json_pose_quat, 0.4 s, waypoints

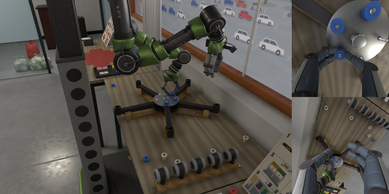R 449 -299 361, 0 0 -100, -86 -51 0, 37, tips 0 -27 145, 12 27 147, -12 26 147. L 405 26 95, 0 0 -100, -99 17 0, 17, tips 0 18 144, 12 -15 145, -12 -18 146. Base. Camera -85 -1026 740, 26 83 -50, 95 -32 -3
{"right": {"position": [0.449, -0.299, 0.361], "rotation": [0.000, -0.869, 0.496, 0.003], "gripper": 0.037, "thumb": [0.000, -0.027, 0.145], "index": [0.012, 0.027, 0.147], "middle": [-0.012, 0.026, 0.147]}, "left": {"position": [0.405, 0.026, 0.095], "rotation": [0.001, -0.645, 0.764, -0.001], "gripper": 0.017, "thumb": [0.000, 0.018, 0.144], "index": [0.012, -0.015, 0.145], "middle": [-0.012, -0.018, 0.146]}, "base": [0.000, 0.000, 0.000]}

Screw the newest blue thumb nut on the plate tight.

{"right": {"position": [0.450, -0.299, 0.361]}, "left": {"position": [0.405, 0.027, 0.097], "rotation": [0.000, -0.393, 0.920, -0.001], "gripper": 0.001, "thumb": [0.000, -0.008, 0.131], "index": [0.012, 0.003, 0.138], "middle": [-0.012, 0.004, 0.137]}}
